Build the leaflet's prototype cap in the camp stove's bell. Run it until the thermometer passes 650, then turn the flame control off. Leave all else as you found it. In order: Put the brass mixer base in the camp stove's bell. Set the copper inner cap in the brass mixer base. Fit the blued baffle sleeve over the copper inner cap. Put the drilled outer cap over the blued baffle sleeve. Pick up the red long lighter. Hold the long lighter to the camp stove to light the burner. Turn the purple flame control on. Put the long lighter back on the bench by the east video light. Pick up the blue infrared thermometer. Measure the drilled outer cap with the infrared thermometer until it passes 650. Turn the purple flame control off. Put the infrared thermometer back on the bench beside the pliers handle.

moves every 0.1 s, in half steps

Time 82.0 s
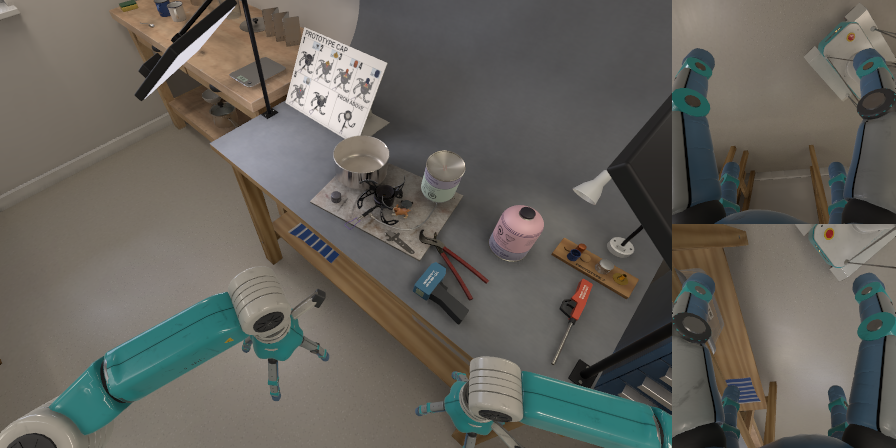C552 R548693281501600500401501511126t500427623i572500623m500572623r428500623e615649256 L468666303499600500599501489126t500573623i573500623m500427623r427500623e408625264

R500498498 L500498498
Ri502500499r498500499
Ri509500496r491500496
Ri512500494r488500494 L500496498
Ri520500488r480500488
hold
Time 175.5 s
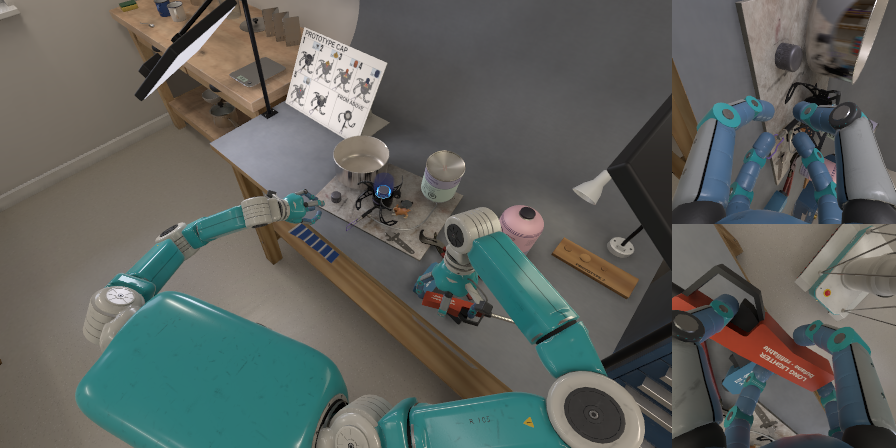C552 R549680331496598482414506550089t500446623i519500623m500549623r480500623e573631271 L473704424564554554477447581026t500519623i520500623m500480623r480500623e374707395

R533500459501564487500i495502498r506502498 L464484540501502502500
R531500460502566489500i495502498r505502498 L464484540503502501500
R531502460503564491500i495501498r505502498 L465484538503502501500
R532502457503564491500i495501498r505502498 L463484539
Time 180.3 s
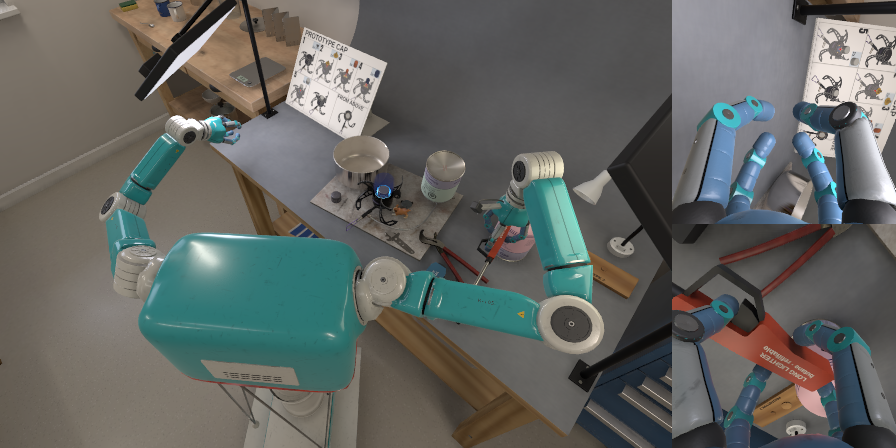C552 R592682376500600500568501574089t500447623i519500623m500549623r480500623e589654309 L401692501545555571460441570026t500519623i520500623m500480623r480500623e336692412

R587504438i495501498m501495500r506502498e470480446
R597520454i495501498m501495500r506502498e476474465
R597536467501500498500i495501498m501495500r505502498
R592550472i495501499m501495500r505502498
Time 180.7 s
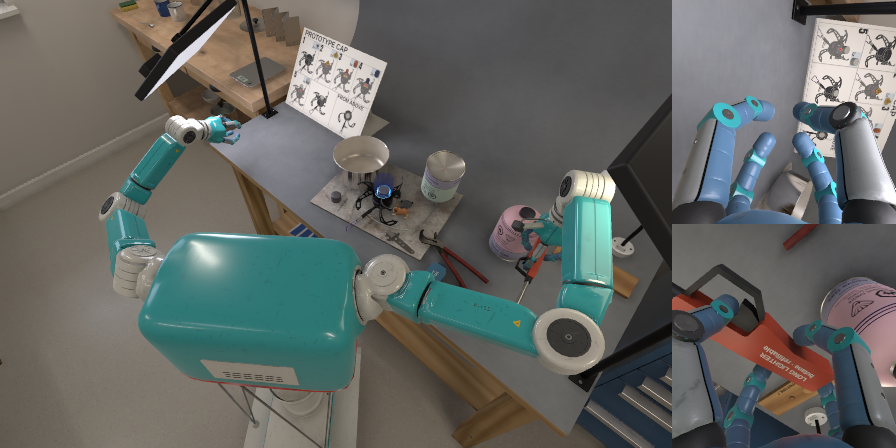C552 R612686365499600500568501574089t500447623i519500623m500549623r480500623e584650301 L401692501545554571460441570026t500519623i520500623m500480623r480500623e336692412

R592558472i495501499m501495500r505502498
R590560473i495501498m501495500r506502498
R591560475499502498500i495501498m501495500r505502498
R589558475i495501498m501495500r505502498e516508529
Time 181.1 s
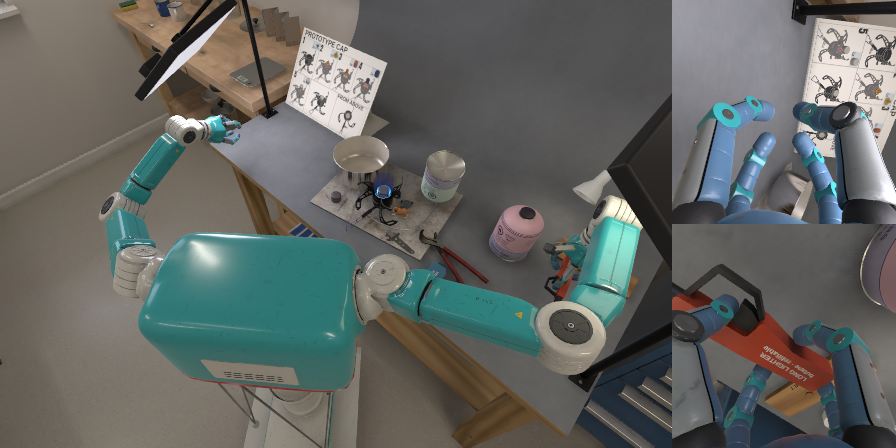C552 R632699359500600500568500573089t500447623i519500623m500549623r480500623e586650304 L401692501545554571460441570026t500519623i520500623m500480623r480500623e336692412

R577558477i496501498m501495500r505502498
R560554483i496501498m501495500r505502498
R537550492i495501498m501495500r506502498
R518544497i495501498m501495500r506502498
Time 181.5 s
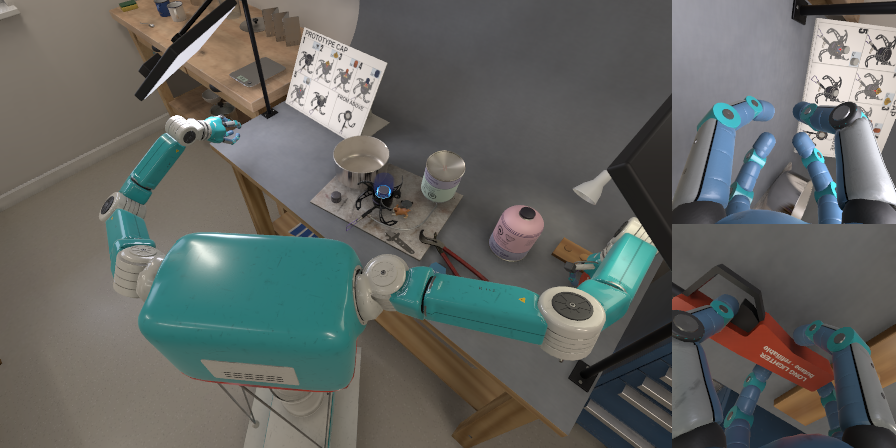C552 R645710355500600500568501573089t500447623i519500623m500549623r480500623e589652310 L401692501545554571460441570026t500519623i520500623m500480623r480500623e336692412

R506534498i495501498m501495500r505502498
R499526498i495501498m501495500r505502498
R498514499i495501498m501495500r505502498
R500502500i495501498m501495500r506502498
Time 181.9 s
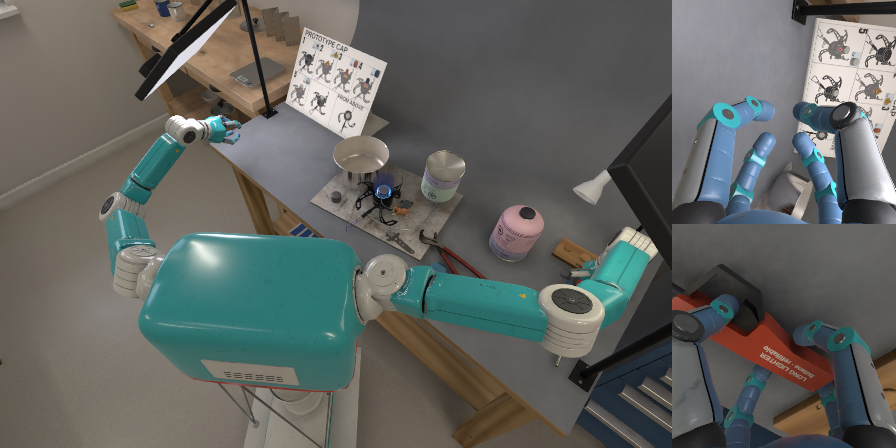C552 R646718355500600500568500573089t500447623i519500623m500549623r480500623e590652311 L401692501545554571460441570026t500519623i520500623m500480623r480500623e336692412

Ri495501498m501495500r506502498
Ri495501498m501495500r506502498
Ri495501498m501495500r505502498
Ri495501499m501495500r505502498
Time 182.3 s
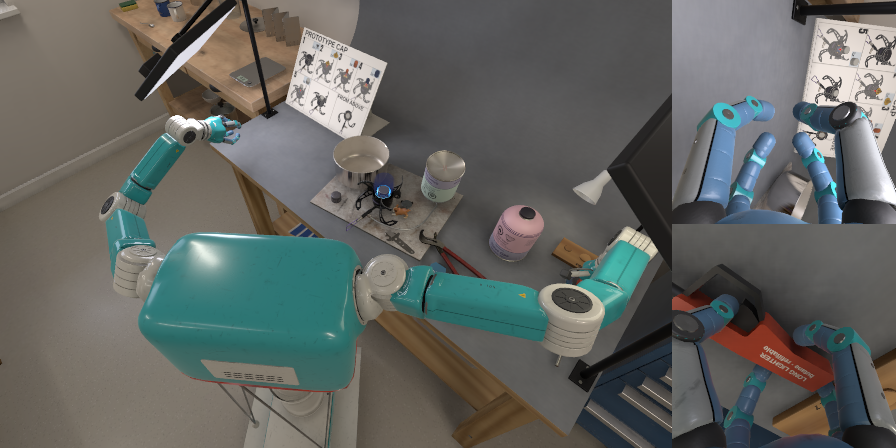C552 R646718355500600500568500573089t500447623i519500623m500549623r480500623e590652312 L401692501545554571460441570026t500519623i520500623m500480623r480500623e336692412

Ri495501499m501495500r505502498
R500498500i495501498m501495500r506502498
Ri495501498m501495500r505502498
Ri495501498m501495500r505502498
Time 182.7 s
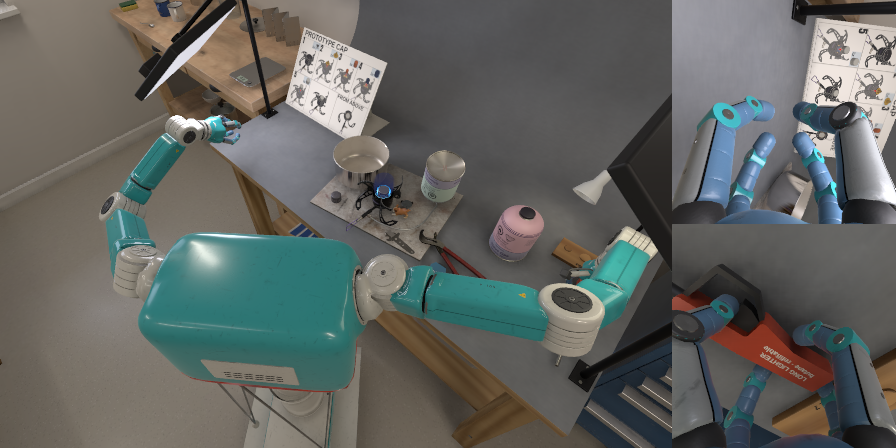C552 R646718356500600500568500573089t500447623i519500623m500549623r480500623e590652312 L401692501545554571460441570026t500519623i520500623m500480623r480500623e336692412

Ri496501498m501495500r505502498
Ri496501498m501495500r505502498
R500498500i496501498m501495500r506502498
R500500500i495501498m501495500r505502498
